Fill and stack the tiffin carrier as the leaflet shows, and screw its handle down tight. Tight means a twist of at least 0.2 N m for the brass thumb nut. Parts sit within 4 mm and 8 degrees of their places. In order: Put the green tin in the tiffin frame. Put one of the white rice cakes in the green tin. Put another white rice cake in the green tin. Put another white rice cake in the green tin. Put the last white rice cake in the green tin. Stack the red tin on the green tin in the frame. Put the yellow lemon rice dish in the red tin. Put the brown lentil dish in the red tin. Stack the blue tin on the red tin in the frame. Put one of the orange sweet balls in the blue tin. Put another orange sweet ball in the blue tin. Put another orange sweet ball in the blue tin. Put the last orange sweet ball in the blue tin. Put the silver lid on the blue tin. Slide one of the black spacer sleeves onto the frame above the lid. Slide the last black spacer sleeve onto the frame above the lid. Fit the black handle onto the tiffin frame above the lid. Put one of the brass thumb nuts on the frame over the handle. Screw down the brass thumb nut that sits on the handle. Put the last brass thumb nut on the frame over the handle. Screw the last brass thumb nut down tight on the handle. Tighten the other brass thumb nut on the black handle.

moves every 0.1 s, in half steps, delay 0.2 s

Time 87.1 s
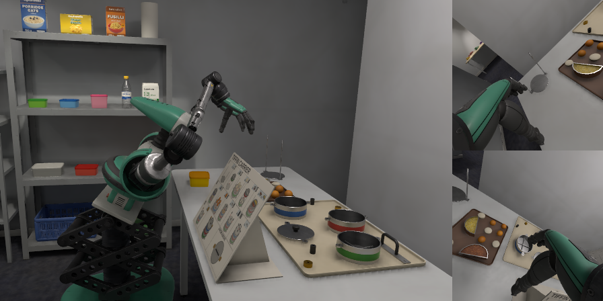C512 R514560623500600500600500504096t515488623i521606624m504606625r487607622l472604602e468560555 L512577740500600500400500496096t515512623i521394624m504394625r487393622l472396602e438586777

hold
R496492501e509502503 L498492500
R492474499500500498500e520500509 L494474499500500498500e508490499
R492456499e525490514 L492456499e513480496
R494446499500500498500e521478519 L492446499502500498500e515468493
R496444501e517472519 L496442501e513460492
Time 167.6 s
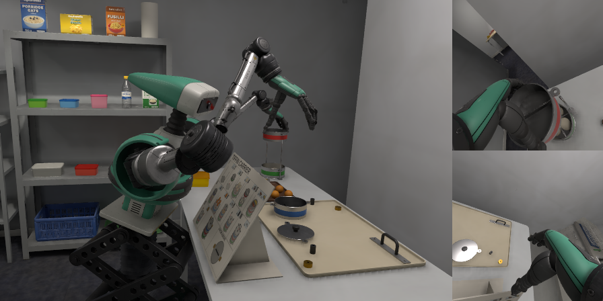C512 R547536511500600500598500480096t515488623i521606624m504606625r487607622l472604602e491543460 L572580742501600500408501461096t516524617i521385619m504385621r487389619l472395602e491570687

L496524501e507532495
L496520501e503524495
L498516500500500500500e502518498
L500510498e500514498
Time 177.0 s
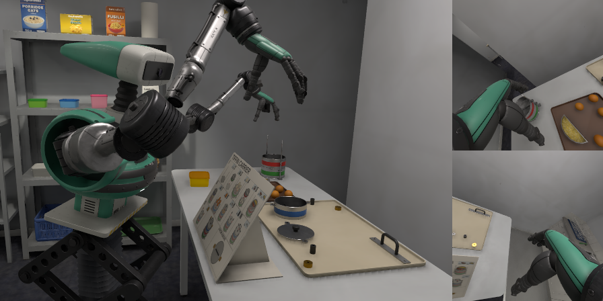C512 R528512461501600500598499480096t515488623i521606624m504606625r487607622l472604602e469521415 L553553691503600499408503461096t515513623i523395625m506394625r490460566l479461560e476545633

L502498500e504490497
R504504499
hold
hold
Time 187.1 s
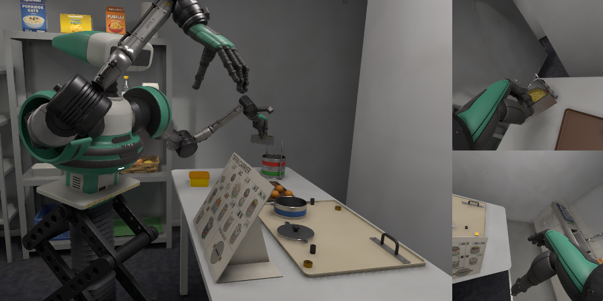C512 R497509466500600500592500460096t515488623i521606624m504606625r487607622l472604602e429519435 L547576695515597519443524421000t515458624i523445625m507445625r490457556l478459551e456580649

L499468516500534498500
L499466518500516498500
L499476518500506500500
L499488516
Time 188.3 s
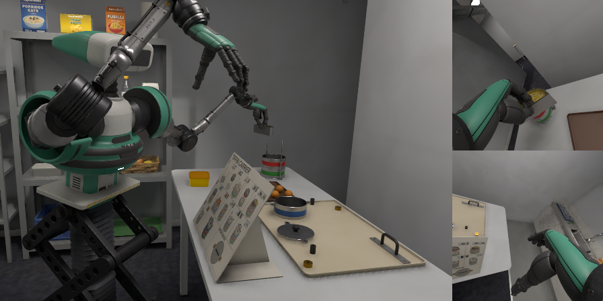C512 R497509466500600500592500460096t515488623i521606624m504606625r487607622l472604602e429519435 L547566702520597513421524444000t515458624i523445625m507445625r490457556l478459551e457574652

B493511496
B490516493
B486521490
Lt502484494 B483525488
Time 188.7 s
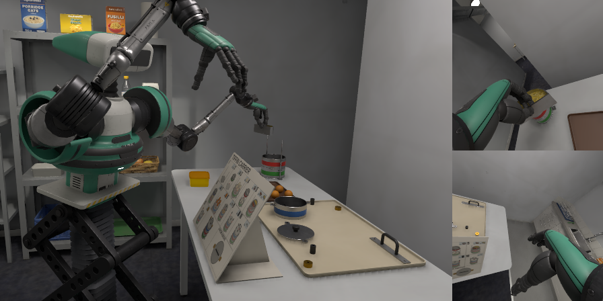C512 R496510467500600500591501459096t515488623i521606624m504606625r487607622l472604602e427519437 L548566703520597513421524444000t515458624i523445625m507445625r490457556l478459551e457574654

B481530487
B478533485
B476536484
B475539483
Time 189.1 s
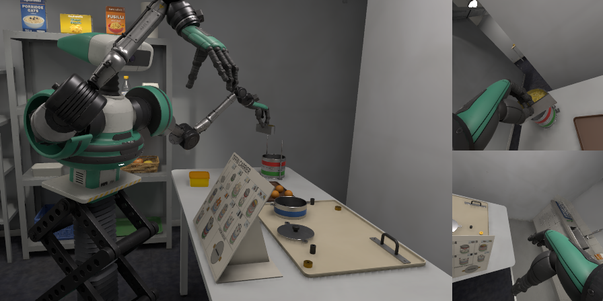C512 R491509478500600500590500456096t515488623i521606624m504606625r487607622l472604602e420519453 L551566712521597512419524447000t515458624i523445625m507445625r490457556l478459551e459574668

B474541482
B473541481
B473541482
B474540482
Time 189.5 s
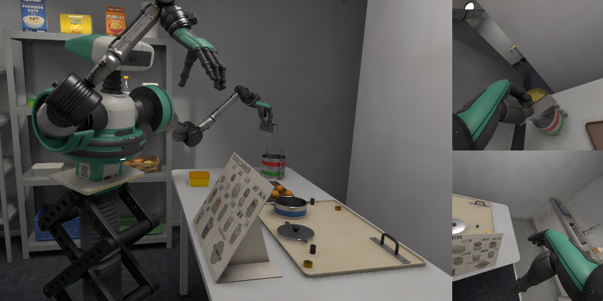C512 R485509492500600500587500452096t515488623i521606624m504606625r487607622l472604602e414519467 L556566722522597511416524451000t515458624i523445625m507445625r490457556l478459551e462574680

B475538483
B476536484
B478533485
B481529486
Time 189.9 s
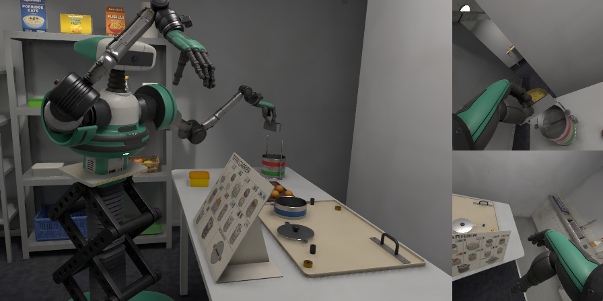C512 R478509508500600500585500447096t515488623i521606624m504606625r487607622l472604602e406519486 L562566734522597510414524456000t515458624i523445625m507445625r490457556l478459551e466574697

B484525489
B487520491
B490515493
B494509496
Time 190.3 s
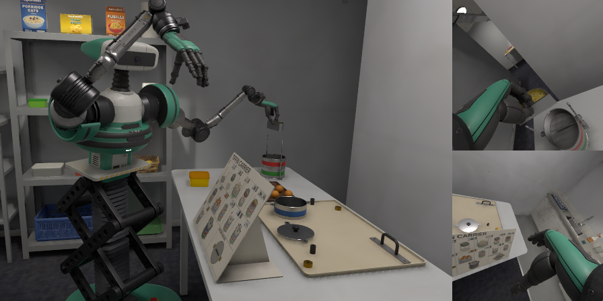C512 R474509520500600500583500444096t515488623i521606624m504606625r487607622l472604602e401519501 L567567742522597509412524459000t515458624i523445625m507445625r490457556l478459551e469574709

hold
hold
hold
hold
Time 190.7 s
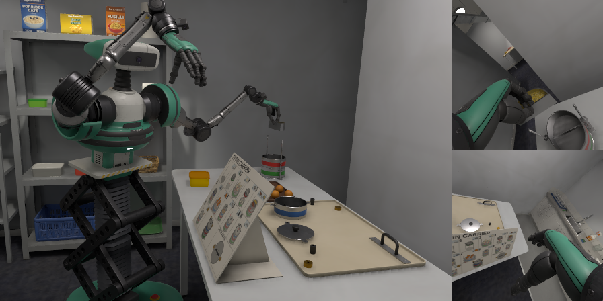C512 R473509524500600500582500442096t515488623i521606624m504606625r487607622l472604602e400519506 L568567745523597509411524460000t515458624i523445625m507445625r490457556l478459551e470574713

hold
hold
hold
hold
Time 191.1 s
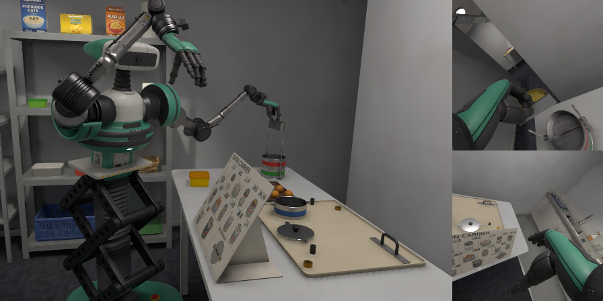C512 R473509523500600500582500442096t515488623i521606624m504606625r487607622l472604602e400519506 L568566745523597509411524460000t515458624i523445625m507445625r490457556l478459551e470574713

L502522498
L502550498502502498500
L503574495
L505584495502502498500
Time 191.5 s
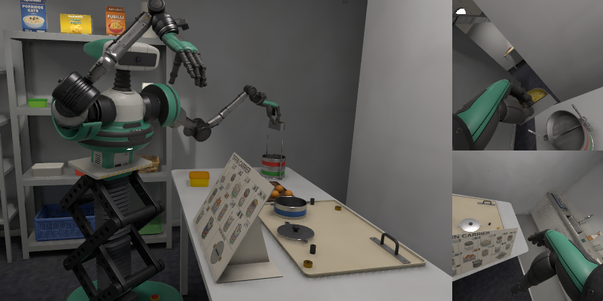C512 R473509523500600500582500442096t515488623i521606624m504606625r487607622l472604602e400519506 L569570744523597509411524461000t515458624i523445625m507445625r490457556l478459551e469577712

L505584495502502498500
L503578495
L503566495501500496500
L503556495
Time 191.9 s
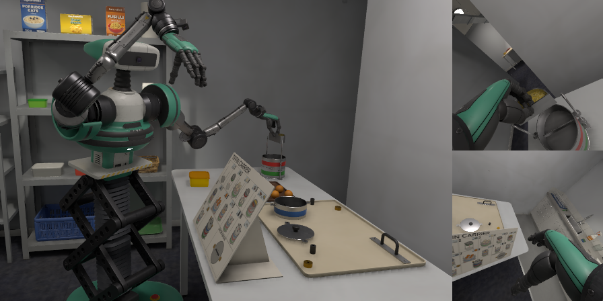C512 R473509523500600500582500442096t515488623i521606624m504606625r487607622l472604602e400519506 L570587743524597510411526462000t515458624i523445625m507445625r490457556l478459551e464586708

L501542496502502498500
L500530498
L500516498
hold
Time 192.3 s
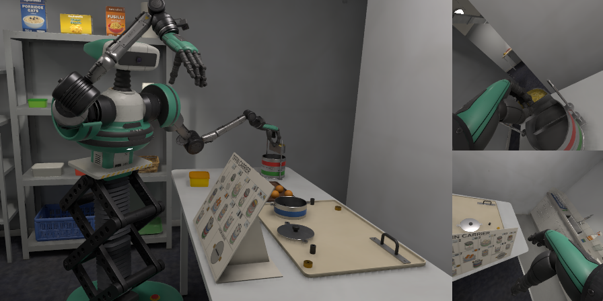C512 R473509523500600500582500442096t515488623i521606624m504606625r487607622l472604602e400519506 L570599742526596510411528463000t515458624i523445625m507445625r490457556l478459551e462590706

hold
hold
hold
hold
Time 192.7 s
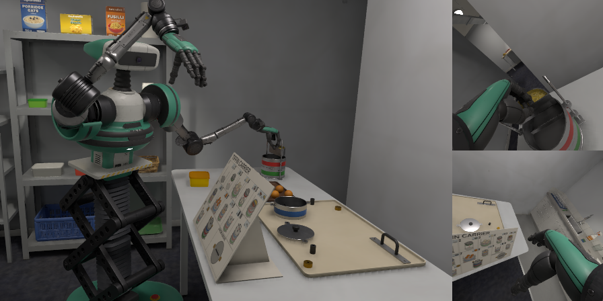C512 R473509523500600500582500442096t515488623i521606624m504606625r487607622l472604602e400519506 L570600742526596510411528463000t515458624i523445625m507445625r490457556l478459551e461590705

L500502500
L498506500
L498508500
L498508500
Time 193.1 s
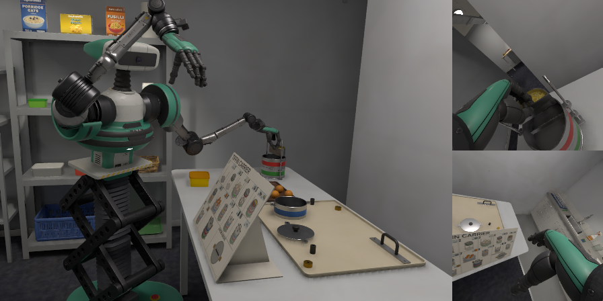C512 R473509523500600500582500442096t515488623i521606624m504606625r487607622l472604602e400519506 L570601742526596510411528463000t515458624i523445625m507445625r490457556l478459551e461591705

L498510500
L498510500
L500510500t502485495m499509496
L500510500
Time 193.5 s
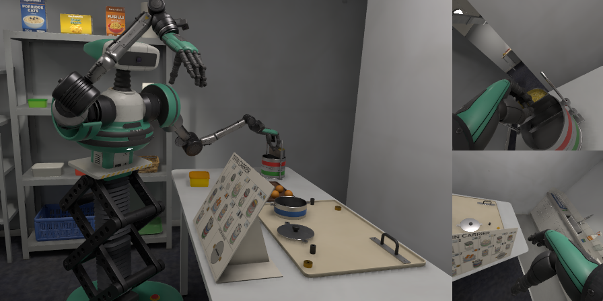C512 R473509523500600500582500442096t515488623i521606624m504606625r487607622l472604602e400519506 L570603742526596510411528463000t515458624i523445625m507445625r490457556l478459551e461591705

L500508500
L500508500
L500508500
L500508500
